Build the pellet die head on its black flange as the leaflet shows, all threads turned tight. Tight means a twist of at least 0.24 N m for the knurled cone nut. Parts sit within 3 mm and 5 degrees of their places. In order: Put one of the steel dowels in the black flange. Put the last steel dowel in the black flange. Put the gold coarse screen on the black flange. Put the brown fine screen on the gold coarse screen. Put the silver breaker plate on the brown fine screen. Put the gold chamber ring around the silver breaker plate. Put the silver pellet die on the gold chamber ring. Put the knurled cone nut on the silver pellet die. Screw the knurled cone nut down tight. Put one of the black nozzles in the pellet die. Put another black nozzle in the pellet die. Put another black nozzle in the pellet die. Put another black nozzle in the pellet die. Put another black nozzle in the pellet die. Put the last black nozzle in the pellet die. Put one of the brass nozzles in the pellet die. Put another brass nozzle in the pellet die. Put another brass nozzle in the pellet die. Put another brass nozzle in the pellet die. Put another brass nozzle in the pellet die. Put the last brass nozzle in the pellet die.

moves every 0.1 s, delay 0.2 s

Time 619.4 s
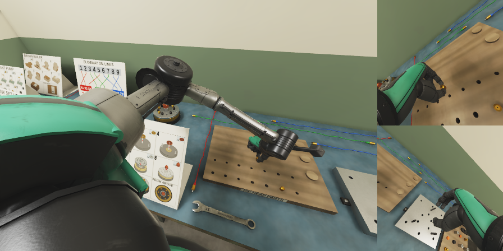C541 R658563287500600500523500597031t515523624i524570625m506570625r490540566l479539560e615549198 L568616340501600501484501401002t515466624i516443626m507456565r490459557l479460552e488536339 E543540

L449491541500477501500m500499500r500498499l500499499e462494507
L449494541500479501500e462496505
L449495541500481501500e462499503
L449495541500482501500e463499500
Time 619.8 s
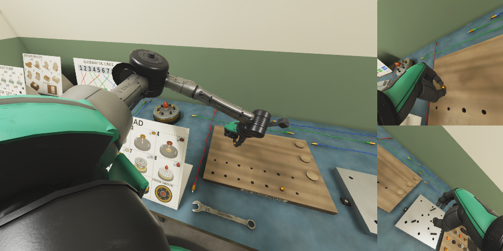C541 R658562287500600500523500597031t515523624i524570625m506570625r490540566l479539560e616549197 L550612354501600500514500401002t515466624i516443626m507455563r490458556l478459551e473534342 E543540

L449497541500484500500e464498499
L449497541501485500500e466498497
L449502540500487501500e468504496
L451494542501488500500e471499495
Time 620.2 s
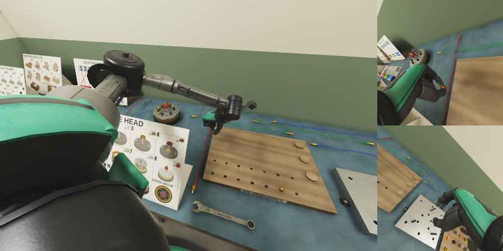C541 R658562287501600501523499597031t515523624i524570625m506570625r490540566l479539560e616549197 L527610373501600500542500409002t515466624i516443626m507455563r490457556l478458551e457533343 E543540

L449501540500489501500e473502494
L449501540500490500500e476503494
L449500541500491500500
L449501541501491500500
